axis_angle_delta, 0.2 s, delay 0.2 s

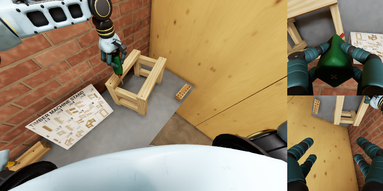R 419 -108 1627, 42 -20 -89, 44 90 1, 78, tips 19 -47 131, 19 47 131, -19 47 131, -19 -47 131. L 520 71 1263, 3 -2 -100, -67 74 -3, 16, tips 20 15 128, 19 -17 129, -19 -17 129, -19 17 129. Base. Camera 122 -8 1596, 51 -7 -86, -13 -99 0

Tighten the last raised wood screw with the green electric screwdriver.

right position: -0.1 0.0 0.0; rotation: 0.44 0.88 -0.14 0.1; gripper: 7.7; thumb: 0.0 0.0 0.0; index: 0.0 0.0 0.0; middle: 0.0 0.0 0.0; ring: 0.0 0.0 0.0
left position: 4.1 8.0 -0.6; rotation: 0.33 -0.15 -0.93 1.7; gripper: 0.1; thumb: -0.2 -3.4 -2.4; index: 0.0 4.9 -4.7; middle: 0.0 4.9 -4.7; ring: 0.0 -4.9 -4.7
base: 0.0 0.0 0.0
